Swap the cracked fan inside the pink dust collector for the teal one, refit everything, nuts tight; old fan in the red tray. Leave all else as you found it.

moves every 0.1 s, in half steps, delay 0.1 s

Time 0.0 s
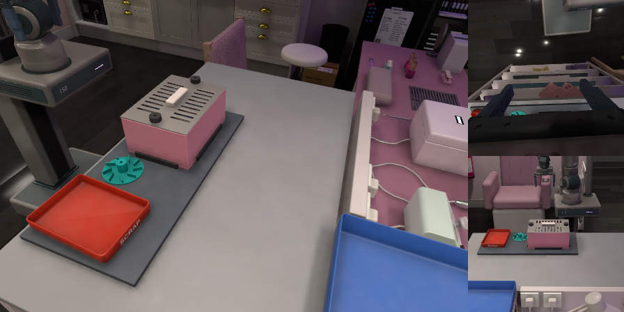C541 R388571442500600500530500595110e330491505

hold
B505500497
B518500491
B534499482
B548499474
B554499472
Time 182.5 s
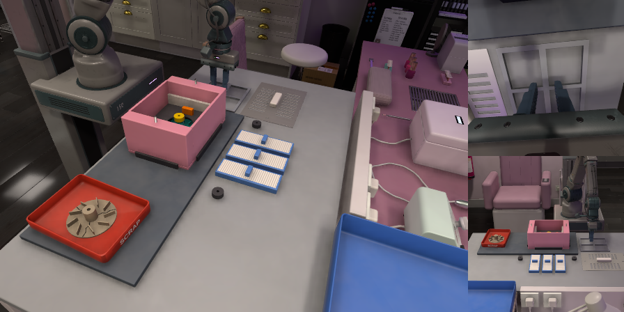C541 R499624477500600500406500534028e441501492

hold
hold
hold
R500514500
R500528500
R500534500
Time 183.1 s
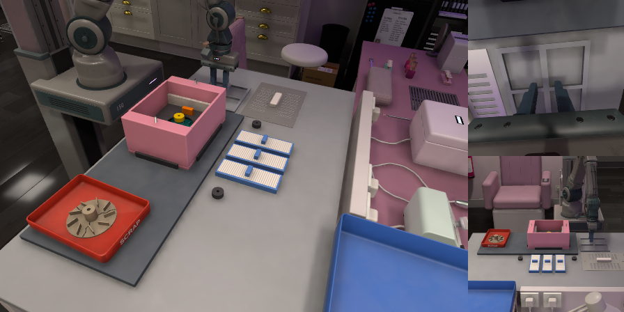C541 R499626477500600500406500534028e442501492

R500530500
R500524500
R500520500
R500512500
hold
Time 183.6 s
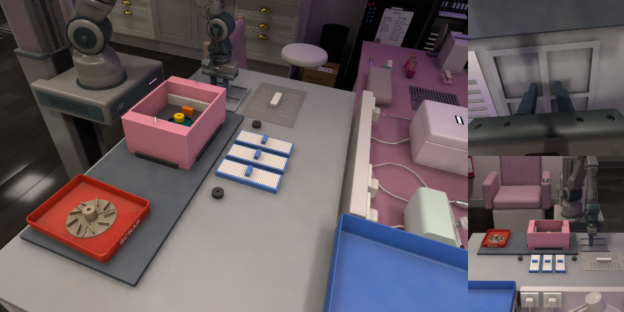C541 R499632477500600500406500534028e447504491

hold
R500498500500500500472
hold
hold
hold
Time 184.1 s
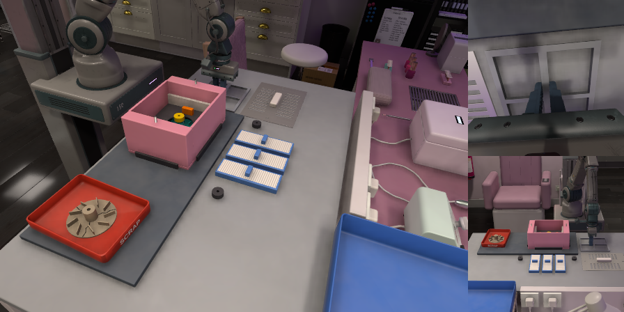C541 R499633477500600500406500534011e447504491

hold
R500500500
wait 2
R499474499
R498446496
R494418483
R488402469
R484394462
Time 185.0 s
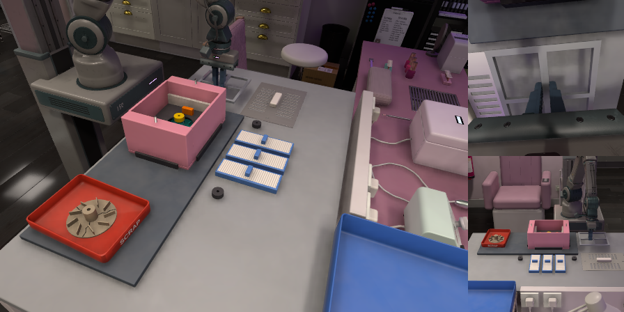C541 R498620475500600500406500534011e440500491

R482394458
R482400458500500500500
R482412455
R474440440
R468466420
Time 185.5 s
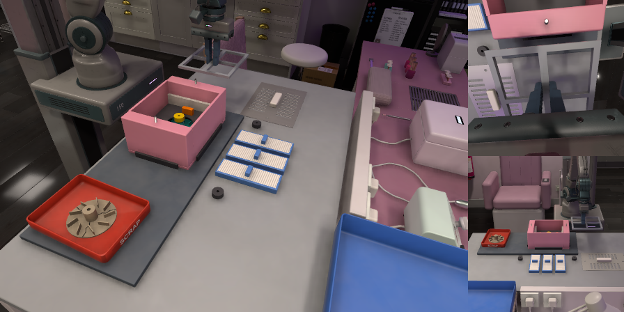C541 R493595464500600500406500534011e421493487

R461482405
R458486396
R455488394
R455488394
R455486394
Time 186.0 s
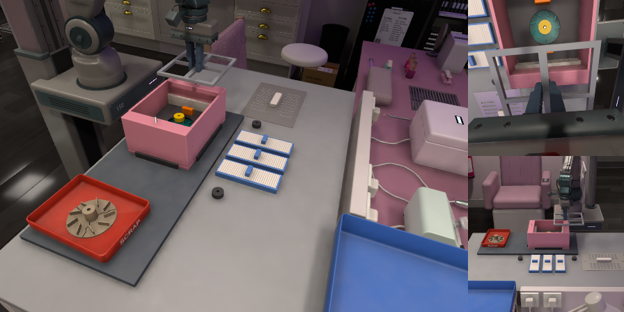C541 R483590438500600500406500534011e417493483

R457488398e519508483
R464496413
R476506436
R485524461
R492534482
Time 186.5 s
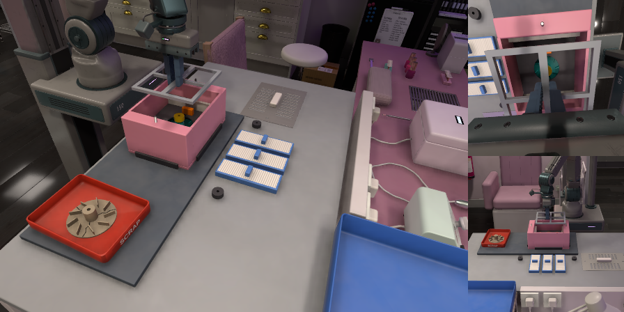C541 R474590416500600500406500534011e422494478

R497526497
hold
hold
hold
R499514499
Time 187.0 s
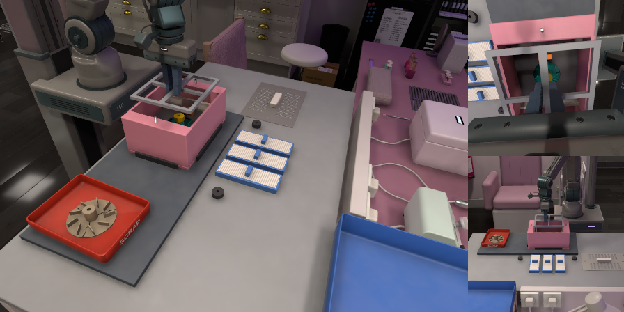C541 R473594415500600500406500534011e424495476

R496526499
R497528497499502504500
R499522499497502509500
R500518500
R500514500
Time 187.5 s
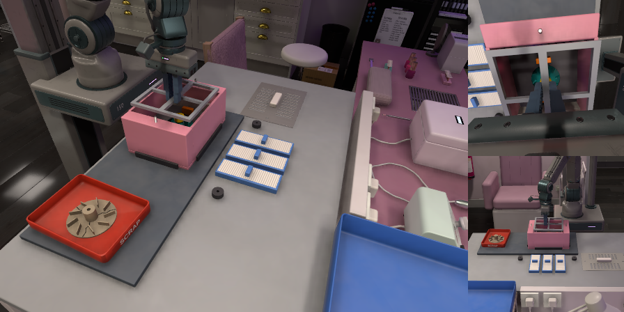C541 R473600414496600499406497535011e428497475

R500508500
R503506503
R503506503500500497500
R501508501501500496500
R500508500503500494500
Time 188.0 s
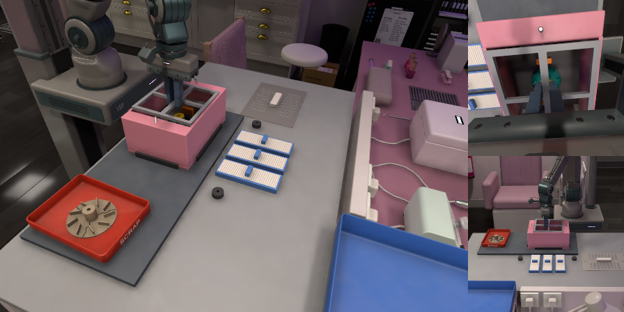C541 R473602414497600499406498535011e429497475

R500508500
R500504500500500497500
R500500500501500499500
hold
R500500500
